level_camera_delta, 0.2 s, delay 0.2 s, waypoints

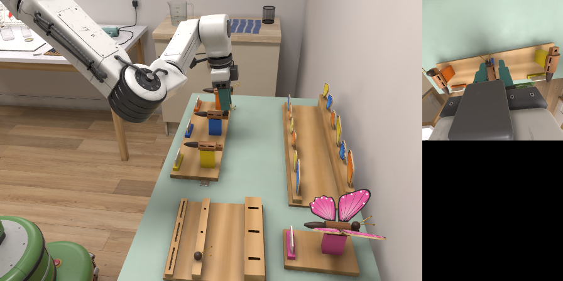R 37 503 941, 12 99 -2, -14 0 -99, 28. Base. Camera 638, -1 56 83, 100 2 0

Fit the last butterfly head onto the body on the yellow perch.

R490500410500500500500 B500500500
